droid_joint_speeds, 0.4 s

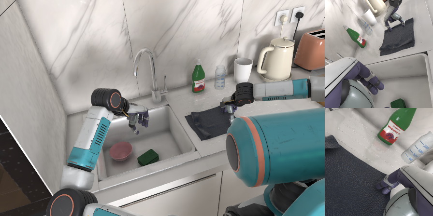R joints 113 46 -115 101 63 -61 75, 618 -200 931, 0 1 -100, 99 -17 0, 74, tips 15 3 122, 24 92 122, 6 92 123, -9 32 79, -18 32 70. L joints 86 56 -54 97 97 -83 -14, 544 229 1069, 0 0 -100, -58 81 0, 33, tips 15 -24 122, 21 -71 123, 5 -71 122, -13 -72 119, -27 -74 108. Torso joints 333. Camera -125 307 1653, 77 -20 -60, -31 -95 -9

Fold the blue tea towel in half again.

[0.04, -0.06, -0.05, 0.00, 0.01, 0.00, 0.06, 0.20, 0.000, 0.000, 0.000, 0.000, 0.000, 0.000, 0.000, 0.000, 0.000, 0.000, 0.000, 0.000, 0.000, 0.000, 0.000, 0.00, 0.00, 0.00, 0.00, 0.00, 0.00, 0.00, 0.65, 0.000, 0.000, 0.000, 0.000, 0.000, 0.000, 0.000, 0.000, 0.000, 0.000, 0.000, 0.000, 0.000, 0.000, 0.000, -0.001]
